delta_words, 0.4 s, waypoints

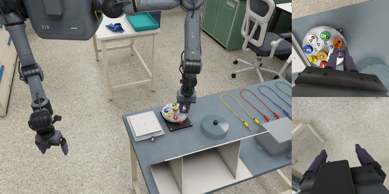R -411 860 597, 0 100 0, -100 0 6, 94. L 217 840 852, 0 100 0, 100 0 -5, 24. Base. Camera 1717, 1 66 75, 100 -1 0

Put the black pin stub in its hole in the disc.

R right 0 L left 1 away 1 tipaway 0 open 15 B500500500
